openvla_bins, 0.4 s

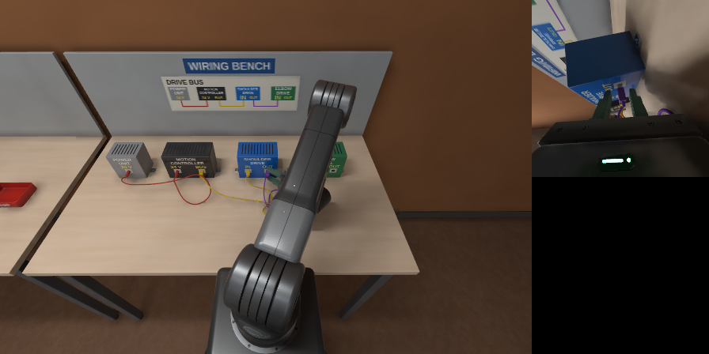R 20 -9 984, -71 -38 59, 6 80 59, 32. Base. Head 0 48. Camera 777, 0 -67 -74

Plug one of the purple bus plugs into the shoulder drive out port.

129 129 126 134 159 90 74 128 128 128 128 128
